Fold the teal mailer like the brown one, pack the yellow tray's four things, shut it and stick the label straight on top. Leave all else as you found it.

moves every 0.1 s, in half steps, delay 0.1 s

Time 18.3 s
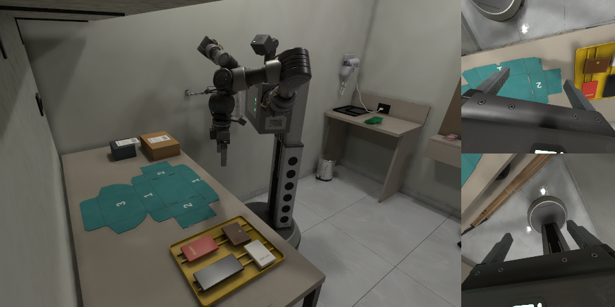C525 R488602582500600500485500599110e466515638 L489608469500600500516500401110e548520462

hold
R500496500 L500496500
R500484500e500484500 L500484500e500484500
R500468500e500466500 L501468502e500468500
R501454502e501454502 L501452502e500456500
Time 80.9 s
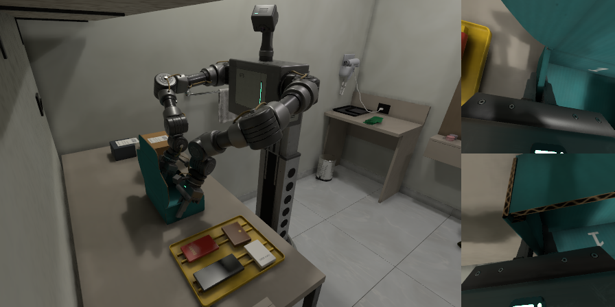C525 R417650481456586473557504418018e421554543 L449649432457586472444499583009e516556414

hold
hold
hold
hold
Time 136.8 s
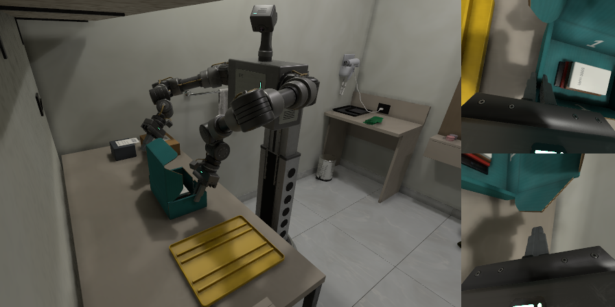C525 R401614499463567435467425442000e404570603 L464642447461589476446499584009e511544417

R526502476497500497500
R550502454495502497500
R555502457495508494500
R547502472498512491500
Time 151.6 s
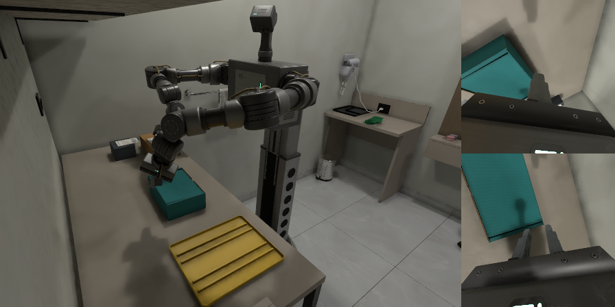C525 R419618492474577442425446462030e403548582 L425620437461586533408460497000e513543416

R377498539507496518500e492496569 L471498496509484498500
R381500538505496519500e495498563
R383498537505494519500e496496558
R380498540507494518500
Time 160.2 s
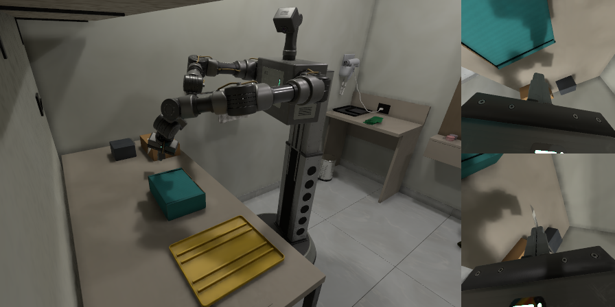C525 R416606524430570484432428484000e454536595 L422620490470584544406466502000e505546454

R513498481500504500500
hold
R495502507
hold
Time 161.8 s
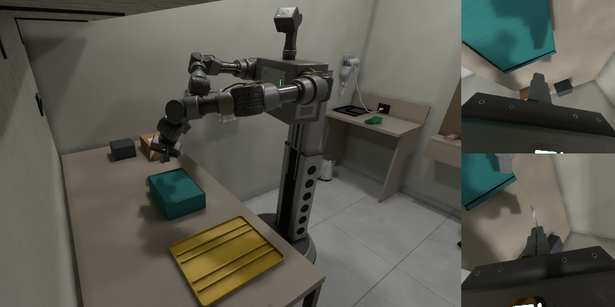C525 R422605510431570481433428482000e459532579 L428620481467585542406466496000e510546451

R506498492 L505500493 B500500566
L503498497 B500500567
B500500562
R498500504 B500500550
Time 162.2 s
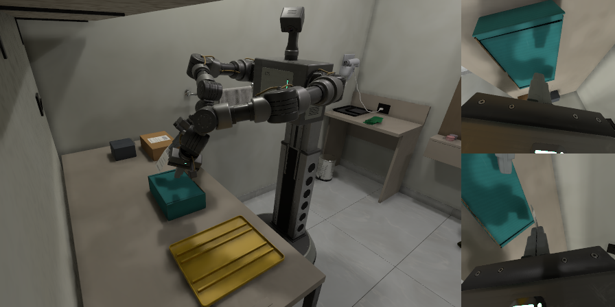C525 R440605476436569467439428467000e461532550 L452620449459584534409466475000e541546437

L498500504 B500500536
L497500505 B500500519
R495500504
R495500507 L494500505
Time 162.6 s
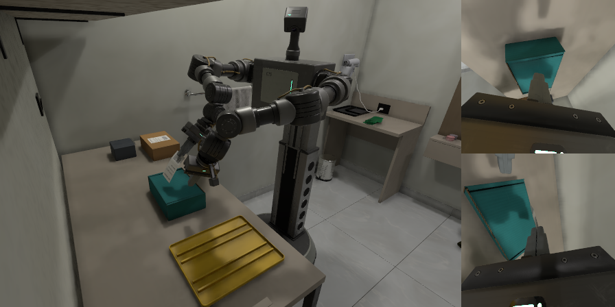C525 R448605467439569462441428463000e463532542 L461620441456584531411466469000e551546435

hold
hold
hold
R500502497 L500504503
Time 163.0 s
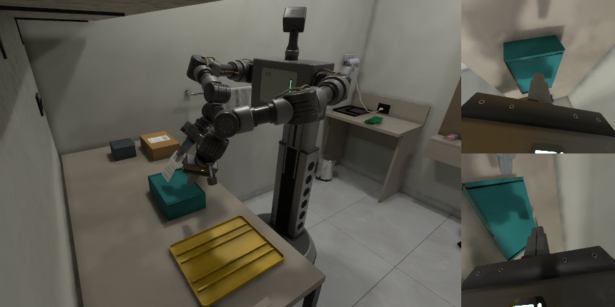C525 R447605468439569462441428463000e463532542 L460620442457584531411466469000e550546436

R487522497500502500500 L482528528
R476540499500504500500 L467554551500502500500
R479546499 L470564545
R489540499 L484560524
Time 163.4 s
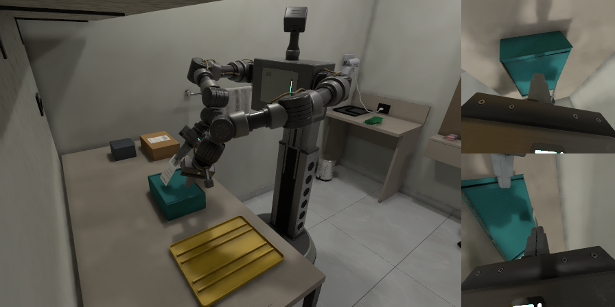C525 R443612467438570463440428464000e462537542 L455629449457585532411466470000e545552440

R499528498 L496542508
R506520498 L503526500
R511516504 L503512500
R513520510
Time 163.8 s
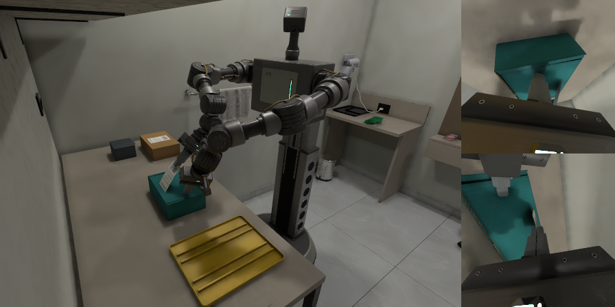C525 R444617467438569463440428464000e462541541 L455635450457584532411465470000e544556442

R516526513
R519532513
R523538512
R520544512
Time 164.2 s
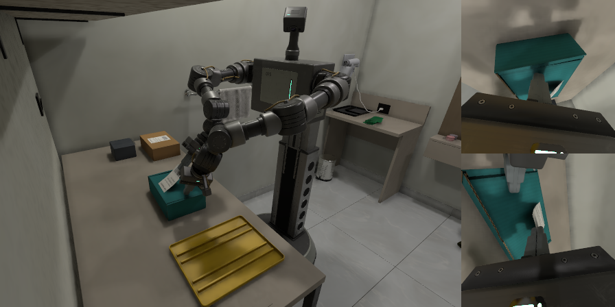C525 R448623470438569463441428464000e463545541 L455636450457584532411465470000e544556442

R516544510e508524494
R511536507500500500515
R507520505
hold
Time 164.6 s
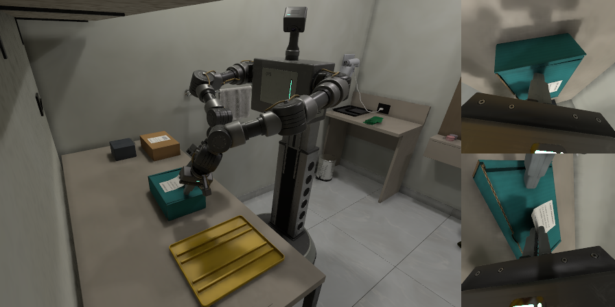C525 R450631471438569463441428464011e464549540 L455636450457584532411465470000e544556442

R500500500
hold
hold
hold
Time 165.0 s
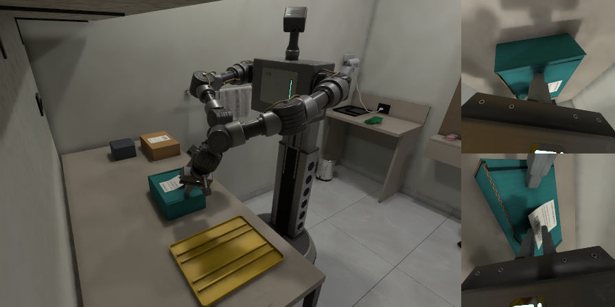C525 R451631471438569463440428464015e464550540 L455636450457584532411465470000e544556442

hold
R497500503
hold
hold
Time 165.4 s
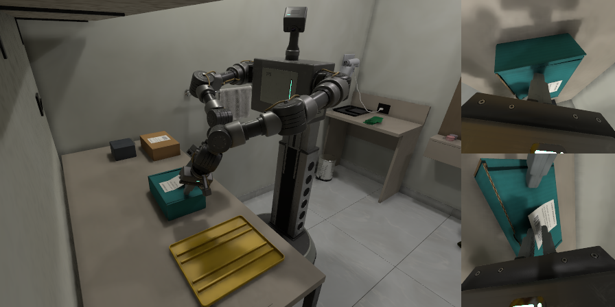C525 R450631471438569463440428464015e464550540 L455636450457584532411465470000e544556442

hold
R509486505
R519472510
R521466513
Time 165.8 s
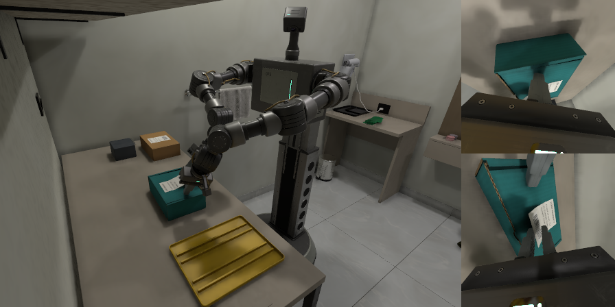C525 R452628473438569463440428464015e464548540 L455636450457584532411466470000e544556442

R513472510502500499485e503472497
R481488490505500491500e494472502
R446504466510500484500
R426516457512500480500
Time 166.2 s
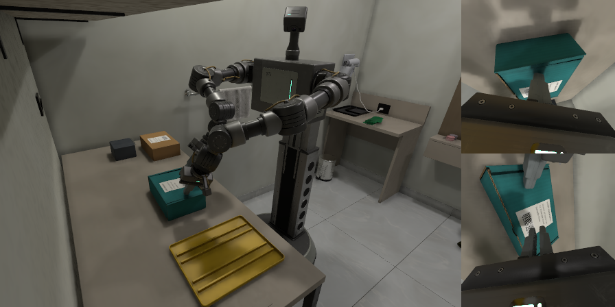C525 R451625472441573465438431463001e464544540 L455636450456584531411465470000e544556442

R425520456510500481500
R429532458505500488500
R440542462
R461542475
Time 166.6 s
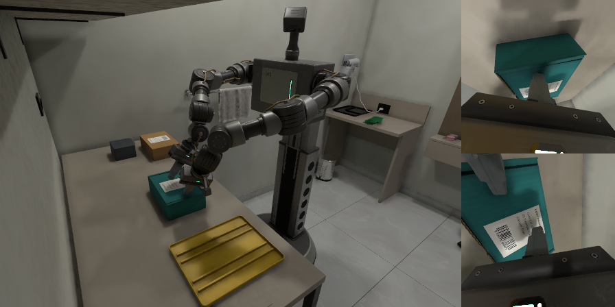C525 R436630463449581470430441459000e464547540 L455636450457584532411466470000e544556442

R489532493
R521520513
R546508527e482486512
R562506537
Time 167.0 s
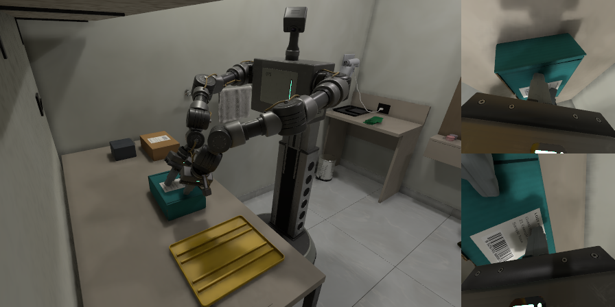C525 R437635464448580469431440460000e465552539 L455635450457584532411466470000e544556442

R569506539
R569504539
R562502537
R540490524
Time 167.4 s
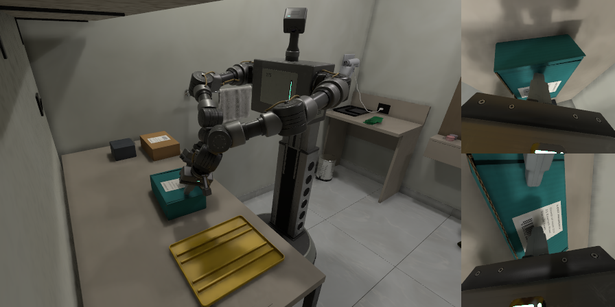C525 R450636472449580469431440459000e463550541 L455636450457584532411466470000e544557442

R516480510
R500482500502500499500
hold
hold
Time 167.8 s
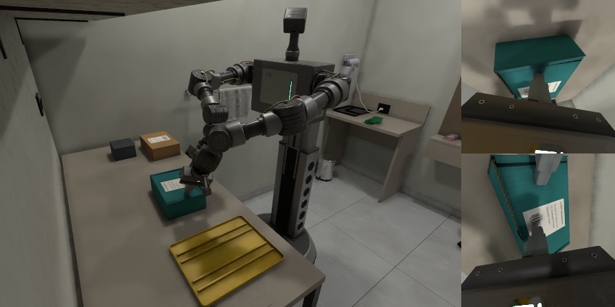C525 R452633473449581470431441459000e462548542 L455636450457584532411466470000e544557442

R500502500
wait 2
R500486500 L497486500
R500466503500500500540 L502468499500500500540
R504440520500500500540e486452509 L519440495500500500540
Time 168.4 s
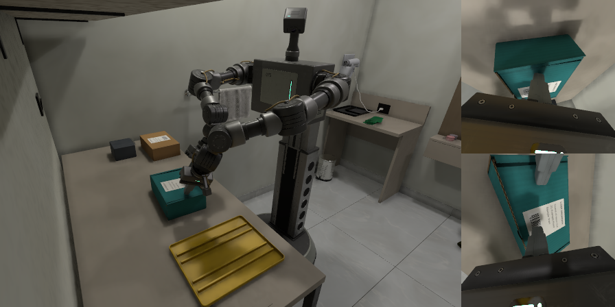C525 R453632473449581470431441459000e462548542 L455635450457584532411466470000e544556442

R511420538500500500540e489414515 L541422490499500498540
R514408548500500500540e497386515 L549408488500500500540
R514418548500500500540e505384519 L549418490500500500529
R507448531500502500529e507426512 L531446493
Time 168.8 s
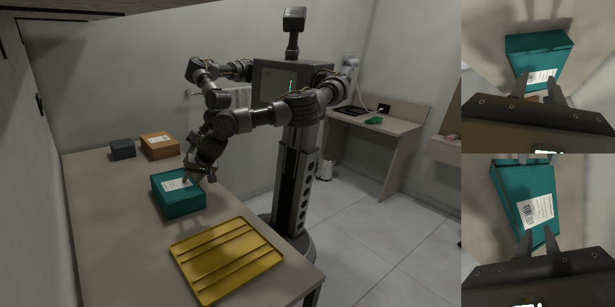C525 R454617479450581470431441459030e460532544 L461620448457585531411466470045e552546434

R500480513e505470503
hold
hold
hold
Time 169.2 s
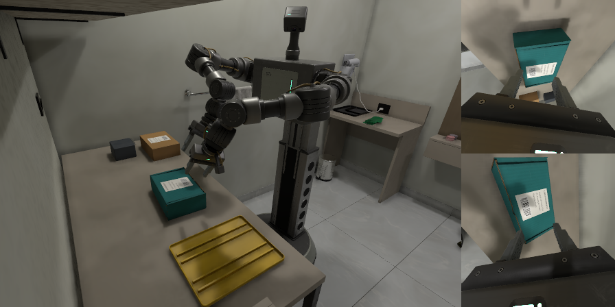C525 R455610483449581470430441459059e461522546 L465613447457585531411466470060e557542431

hold
R504498502 L504496502
R504498502 L504498502
hold
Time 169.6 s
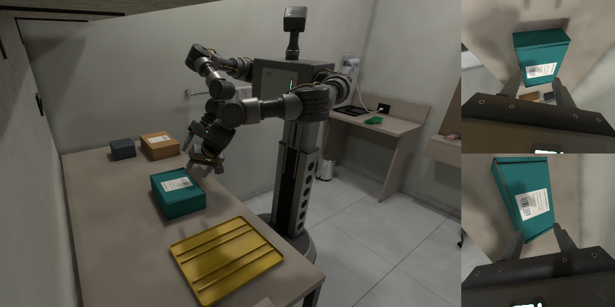C525 R455610483449581470430441459059e461522546 L465613447457585531411466470060e556542431

hold
R500500500
hold
hold
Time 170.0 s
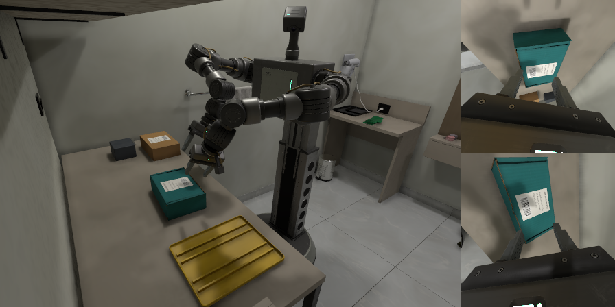C525 R455610483449581470430441459059e461522546 L466613447457585531411466470060e557542431

hold
hold
hold
hold
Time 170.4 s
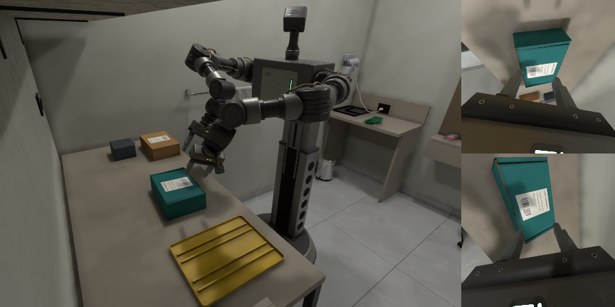C525 R455610483449581470430441459059e461522546 L466613447457585531411466470060e557542431

hold
hold
hold
hold
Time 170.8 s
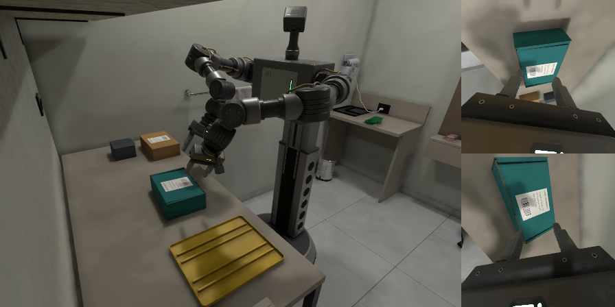C525 R455610483449581470430441459059e461522546 L466613447457585531411466470060e557542431

done
